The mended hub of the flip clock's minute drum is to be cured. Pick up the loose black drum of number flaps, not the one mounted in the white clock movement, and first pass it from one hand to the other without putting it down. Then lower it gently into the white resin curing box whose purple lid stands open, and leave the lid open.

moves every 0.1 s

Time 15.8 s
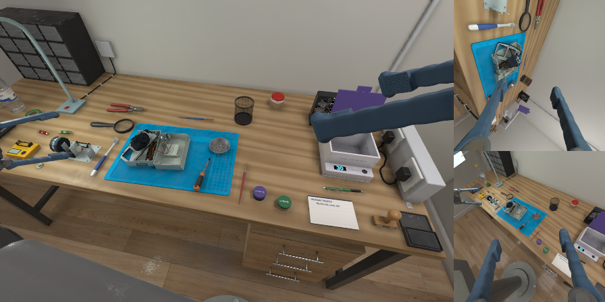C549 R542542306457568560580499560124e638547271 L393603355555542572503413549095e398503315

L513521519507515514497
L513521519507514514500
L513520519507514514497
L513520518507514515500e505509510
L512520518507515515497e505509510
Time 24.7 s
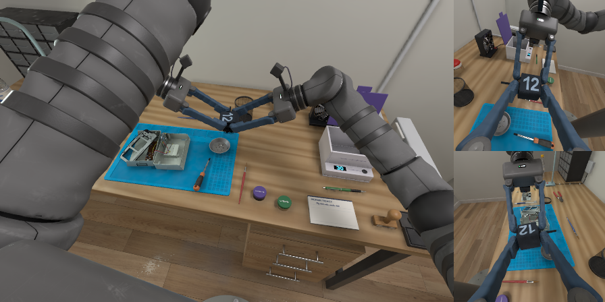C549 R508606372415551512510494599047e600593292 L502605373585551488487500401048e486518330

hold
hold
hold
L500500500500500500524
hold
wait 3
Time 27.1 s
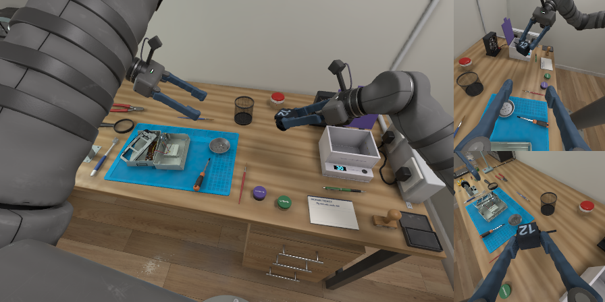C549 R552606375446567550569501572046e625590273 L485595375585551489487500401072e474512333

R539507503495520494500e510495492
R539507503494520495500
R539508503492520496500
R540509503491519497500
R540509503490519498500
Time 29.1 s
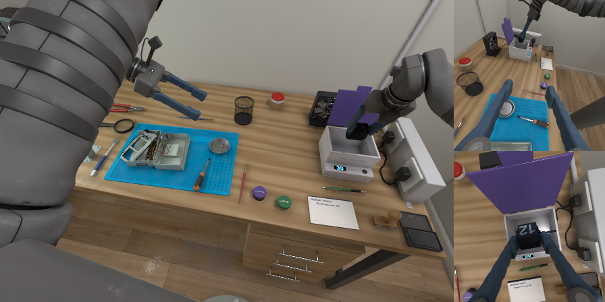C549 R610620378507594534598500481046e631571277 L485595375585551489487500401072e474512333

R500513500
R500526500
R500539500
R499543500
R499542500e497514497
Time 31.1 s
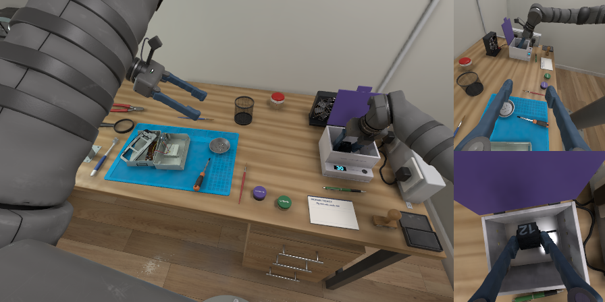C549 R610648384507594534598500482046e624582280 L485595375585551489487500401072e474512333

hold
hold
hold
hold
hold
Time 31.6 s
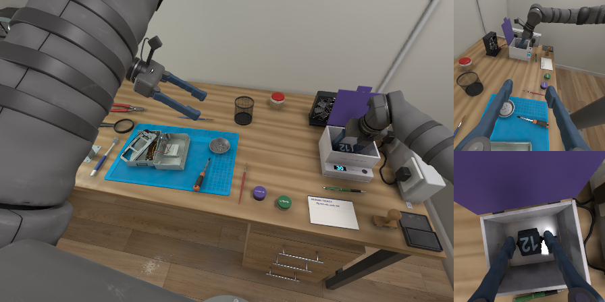C549 R610648384507594534598500481063e624582280 L485595375585551489487500401072e474512333

R500493499
R500482497
R499470494
R499461493
R499454494
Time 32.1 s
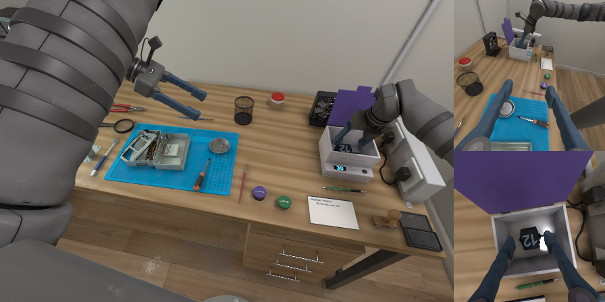C549 R610637382507594534598500481063e627578279 L485595375585551489487500401072e474512333

R499449495
R499448495
R499451496
R500460497
R499471498
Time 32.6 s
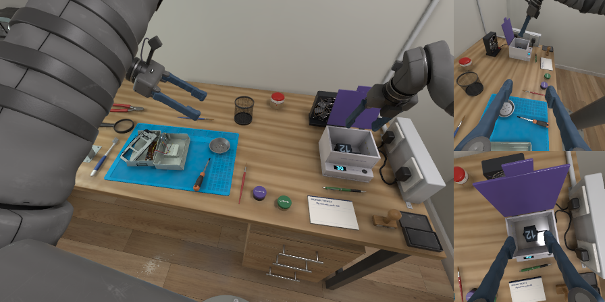C549 R610616380507594534598500481063e631566279 L485595375585551489487500401072e474512333

R500483499
R500492499
hold
hold
hold
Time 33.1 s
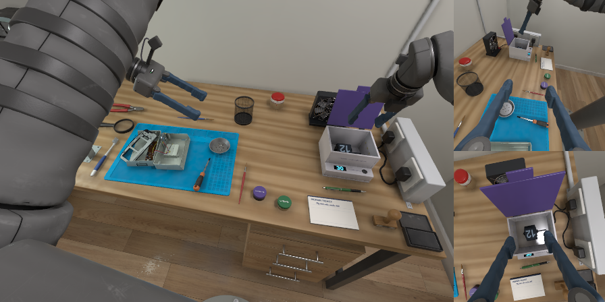C549 R610613379507594534598500481063e631564279 L485595375585551489487500401072e474512333

hold
hold
hold
hold
hold
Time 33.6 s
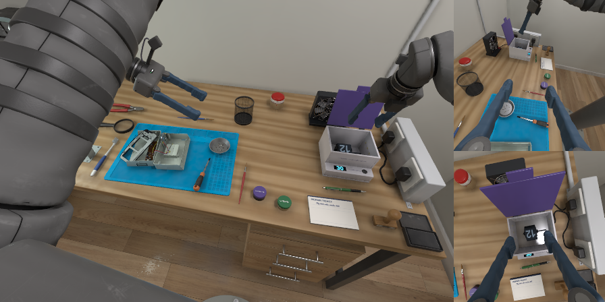C549 R610613379507594534598500481063e631564279 L485595375585551489487500401072e474512333

hold
hold
hold
hold
hold
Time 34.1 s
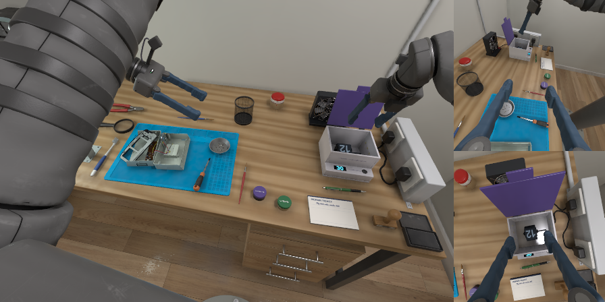C549 R610613379507594534598500481063e631564279 L485595375585551489487500401072e474512333

hold
hold
hold
hold
hold
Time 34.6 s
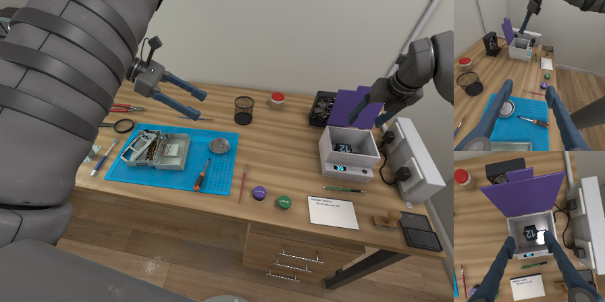C549 R610613379507594534598500481063e631564279 L485595375585551489487500401072e474512333

done
